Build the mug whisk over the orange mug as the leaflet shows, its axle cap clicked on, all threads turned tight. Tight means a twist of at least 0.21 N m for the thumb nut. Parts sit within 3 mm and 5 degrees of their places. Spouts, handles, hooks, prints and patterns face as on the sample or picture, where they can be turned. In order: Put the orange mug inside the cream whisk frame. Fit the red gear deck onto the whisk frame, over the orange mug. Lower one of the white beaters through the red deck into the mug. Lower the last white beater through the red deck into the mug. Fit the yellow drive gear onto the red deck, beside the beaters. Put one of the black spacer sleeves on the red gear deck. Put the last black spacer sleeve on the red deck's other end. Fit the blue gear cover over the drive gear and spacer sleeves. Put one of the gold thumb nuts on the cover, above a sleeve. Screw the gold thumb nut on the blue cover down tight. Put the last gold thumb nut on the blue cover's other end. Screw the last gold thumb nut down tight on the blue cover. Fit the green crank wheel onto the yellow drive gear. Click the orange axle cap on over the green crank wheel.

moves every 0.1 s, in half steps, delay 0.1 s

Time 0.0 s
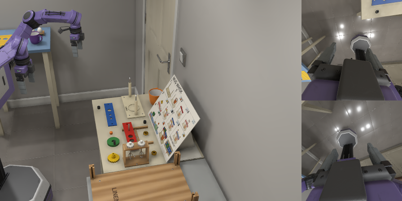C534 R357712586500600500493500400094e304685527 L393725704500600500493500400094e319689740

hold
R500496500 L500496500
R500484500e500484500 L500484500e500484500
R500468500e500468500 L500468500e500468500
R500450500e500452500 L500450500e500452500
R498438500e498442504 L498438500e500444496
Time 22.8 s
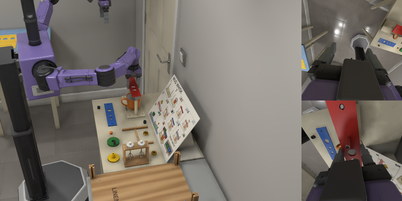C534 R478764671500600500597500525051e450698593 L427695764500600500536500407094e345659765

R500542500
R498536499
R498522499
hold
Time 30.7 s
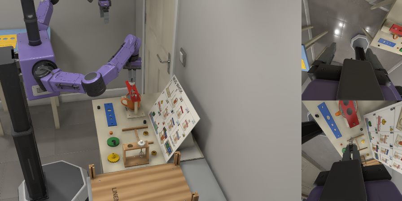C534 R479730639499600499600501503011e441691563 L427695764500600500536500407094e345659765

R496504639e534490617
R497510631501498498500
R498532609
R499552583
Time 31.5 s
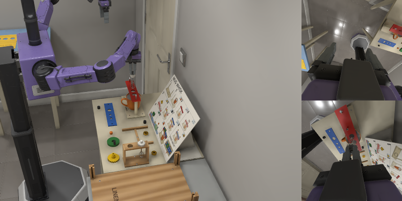C534 R478739670500600499600500505011e449691592 L427695764500600500536500407094e345659765

hold
hold
R500500500
hold
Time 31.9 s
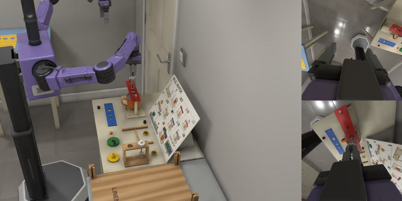C534 R478741670500600500600500505011e449692592 L427695764500600500536500407094e345659765

R498502499
R501506498498500499500e502512501
R501512498e502512501
R500514500
R500520500
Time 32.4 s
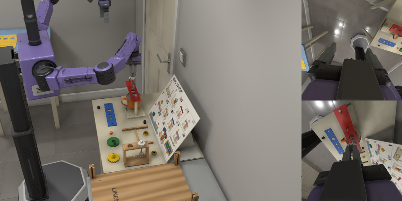C534 R478742670500600499600500505011e449693592 L427695764500600500536500407094e345659765

R500526500
R500544500
R500566500
R498586499500502500500e504548495
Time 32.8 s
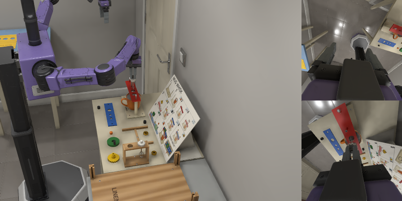C534 R478747670500600499600500505011e449695592 L427695764500600500536500407094e345659765

R500594500
R498586499
R500568500
R498542499
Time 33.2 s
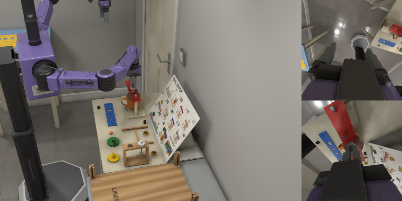C534 R478762670500600499600500504011e450703592 L427695764500600500536500407094e345658765

R500522500
hold
hold
hold
R500500500500500500514
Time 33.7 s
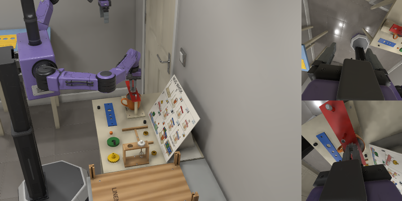C534 R478766670500600499600500504011e450705592 L427695764500600500536500407094e345658765

hold
hold
hold
R498492499
R498482499
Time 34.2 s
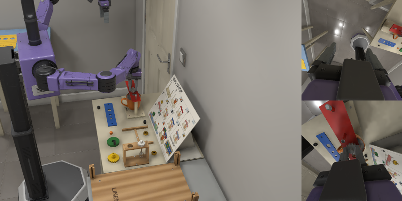C534 R478766670500600499600500504025e450705592 L427695764500600500536500407094e345658765

R501462489e499484488
R504442473e497480472
R509438447500500500503
R512456415
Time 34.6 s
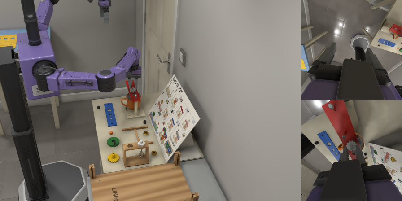C534 R478761669500600499600500504025e450703590 L427695764500600500536500407094e345659765

R516478388500502500500
R517494371e472504393
R519500363e463510389
R519504362499502502500e458512395
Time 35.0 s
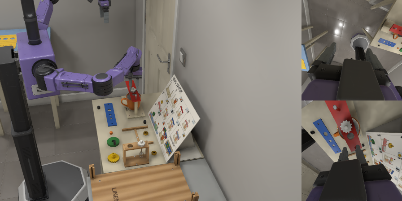C534 R481755652501600500600499503028e447700575 L427695764500600500536500407094e345658766

R520502360499502502504e452510399
R520504360e447508405
R518504359499502502500e445512413
R518504359
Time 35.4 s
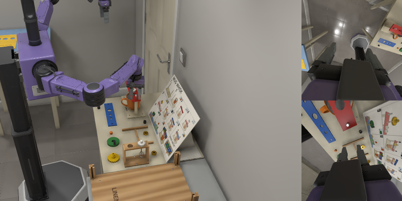C534 R484756629500600500600500502032e439702558 L427695764500600500536500407094e345659765

R518504359500502500503
R520502360
R520504360500504500500
R519502362
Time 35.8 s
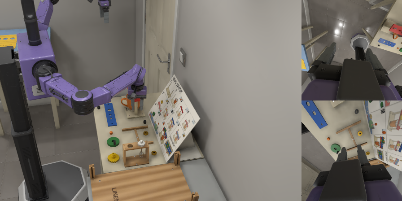C534 R487757605500600500600500501035e429704544 L427695764500600500536500407094e345659765

R519502362498502499503
R519504362498502499500
R519504363
R518504370
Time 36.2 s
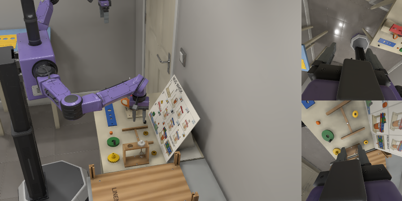C534 R491757582500600500600500500038e420704537 L427695764500600500536500407094e345659765

R515508386500502500500
R513520409
R509532436500502500503
R505538465
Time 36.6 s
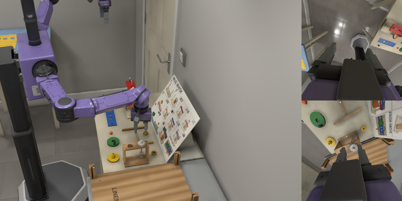C534 R493759561500600501600500499038e414705533 L427695764500600500536500407094e345659765

R502532486
R500518496
R500506500498500499500
hold
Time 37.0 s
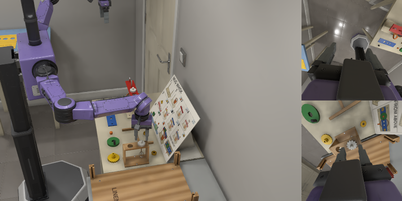C534 R494764557500600501600500499041e414705533 L427695764500600500536500407094e345659765

hold
R500500500
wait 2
R500512500
R500522500
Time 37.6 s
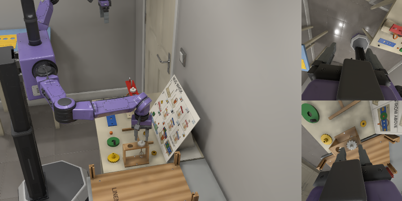C534 R494764557500600500600500499041e414705533 L427695764500600500536500407094e345659765

R500532500500498500500
R500532500
R500524500
hold
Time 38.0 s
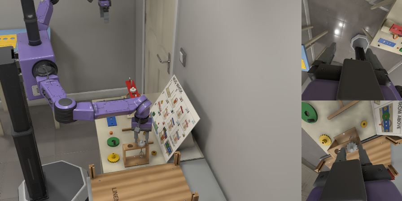C534 R494769557500600500600500499041e414706533 L427695764500600500536500407094e345659765

hold
R499500502500500500460
hold
hold
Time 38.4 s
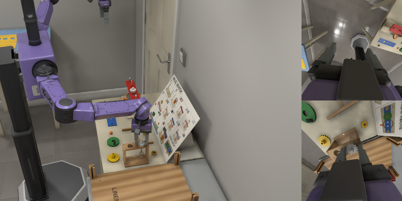C534 R494770557500600500600500499026e414706533 L427695764500600500536500407094e345659765

hold
R500498500
R500486500
R500470500
R500438500
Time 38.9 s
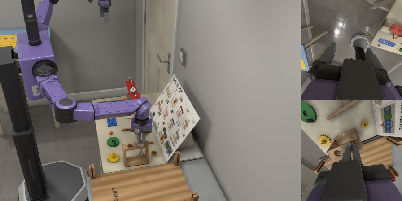C534 R494770557500600500600500500011e414706533 L427695764500600500536500407094e345659765

R498408499
R500380500
R498366504
R497362516
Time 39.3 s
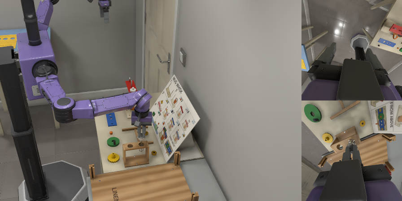C534 R494757557500600500600500499011e414704533 L427695764500600500536500407094e345659765

R495366535499498502500
R493392569499496502500e535486520
R486424602500492500500
R483460629500490500500
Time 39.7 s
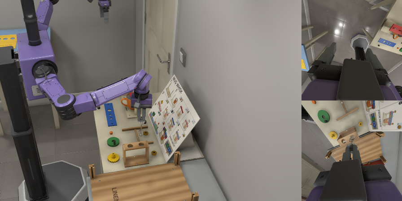C534 R493734562500600500600500500011e417701535 L427695764500600500536500407094e345659765

R482482641500490500500
R480494645502492501500
R480500645502492501500
R480502645502492501500
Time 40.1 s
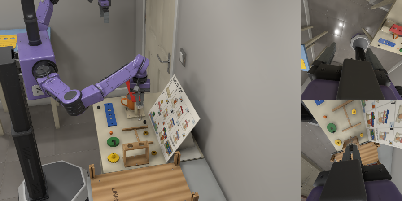C534 R491729584500600500600500506011e424699540 L427695764500600500536500407094e345659765

R480502645500490500500e555486558
R480502645500490500500e556488565
R480502645500490500500e555488571
R480502645502492501500e553486577
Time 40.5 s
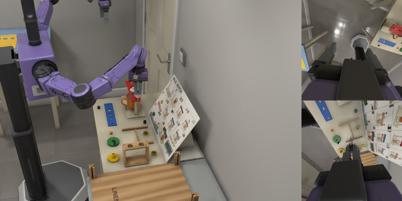C534 R487730609500600499599500511011e433696549 L427695764500600500536500407094e345659765

R480502645502492501500e551488585
R481502643502492501500e548488592
R481502643501490498500e545490600
R481504637501490498500e537488601
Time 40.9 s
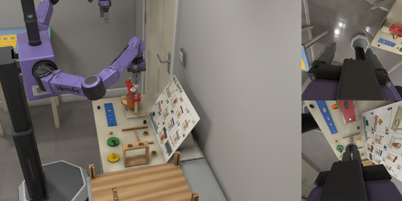C534 R484730633500600500599501516011e442694564 L427695764500600500536500407094e345659765

R483510629501492498500e530492597
R484530607502494501500e522508581
R489550583502496501500e516522560
R494558548e511530534
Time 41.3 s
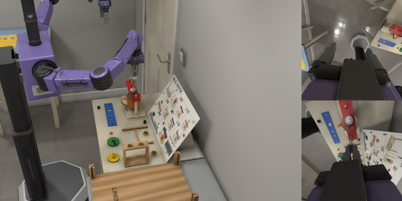C534 R481732655500600499598500521011e447693580 L427695764500600500536500407094e345659765

R499550522e507530514
R500532504
hold
hold
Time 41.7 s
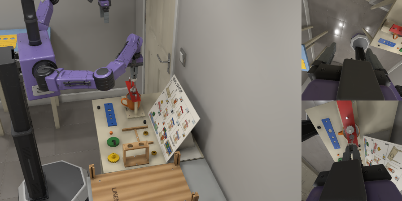C534 R480740662499600500598501522011e449697585 L427695764500600500536500407094e345659765

hold
hold
hold
R501504498
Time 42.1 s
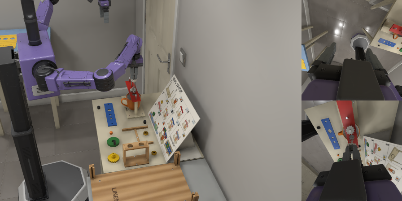C534 R480741662500600500598500522011e449698584 L427695764500600500536500407094e345659765

R501508498
R500514500
R500516500
R500524500
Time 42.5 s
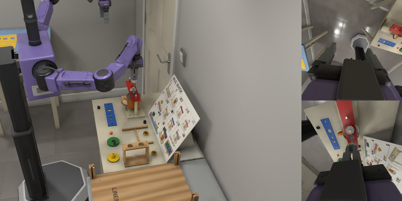C534 R480742661500600500598500521011e449698584 L427695764500600500536500407094e345659765

R500534500
R500556500
R500576500e502542495
R500590500e500550496
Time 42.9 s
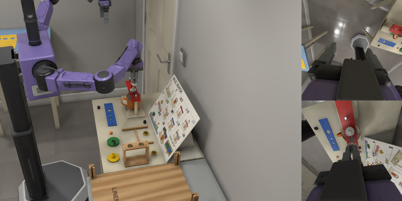C534 R480749662499600500598501522011e449701584 L427695764500600500536500407094e345659765

R500592500501500498500e499552497
R501578498
R498556499
R498530499
